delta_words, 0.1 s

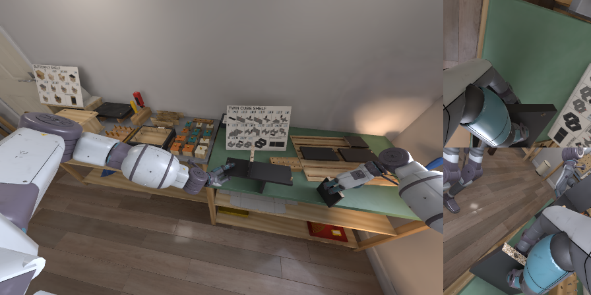R 546 656 364, -4 99 17, -99 -2 -13, 10, tips 22 42 153, 30 71 154, 6 72 154. L 53 635 480, 79 0 61, 0 -100 0, 10, tips 22 -38 154, 29 -68 153, 6 -69 153. Base. Camera 754, 0 71 71, 100 0 0

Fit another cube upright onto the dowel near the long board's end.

R up 3 close 10t502517494i500488496m500494498 L right 0 close 10t501485496i500510496m500506497 B500500500
